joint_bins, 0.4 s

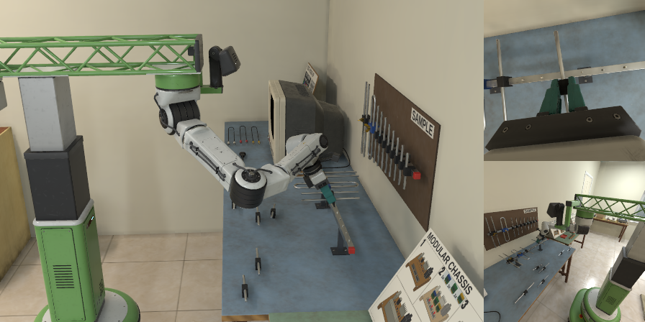R joints 57 67 -88 113 -133 81 49, 834 20 178, 49 3 -87, 7 -100 0, 17. Torso joints 470. Base. Camera 540 -1680 978, -1 93 -36, 100 0 -2

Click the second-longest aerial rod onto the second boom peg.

72 125 139 104 114 145 159 22 128 128 128 128
